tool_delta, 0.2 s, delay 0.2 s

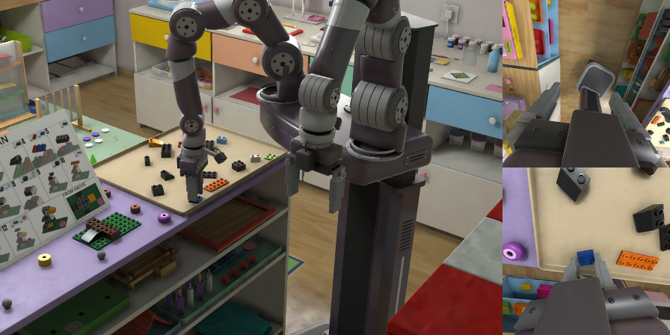R -147 988 1774, 1 100 0, 29 0 96, 30. L 135 702 1249, 0 100 0, -76 0 65, 94. Base. Camera 1777, 1 45 89, 100 -1 0

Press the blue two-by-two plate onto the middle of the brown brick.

R500500507500500500500 L500500500 B500500500
